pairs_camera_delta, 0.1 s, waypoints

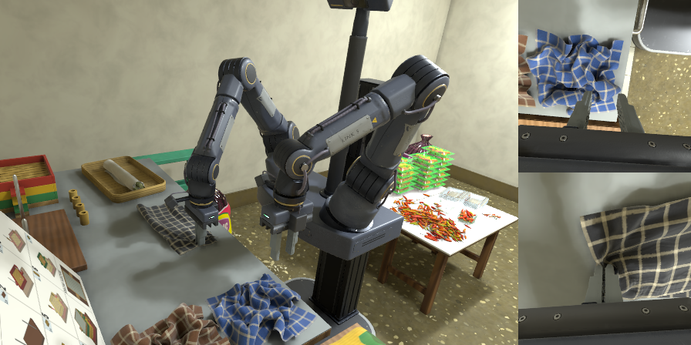R -169 193 1042, -9 90 42, -60 -39 70, 2. L 53 177 817, -8 92 39, 80 -18 57, 34. Base. Camera 1390, 7 -92 -39

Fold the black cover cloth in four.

R: position x=+0 y=+1 z=+1 rotation rx=-0.5 ry=+0.0 rz=-0.2 grip=-2 | L: position x=+0 y=+0 z=+0 rotation rx=-0.1 ry=-0.2 rz=+0.3 | base forward=+0 left=+1 turn_left=+0.0
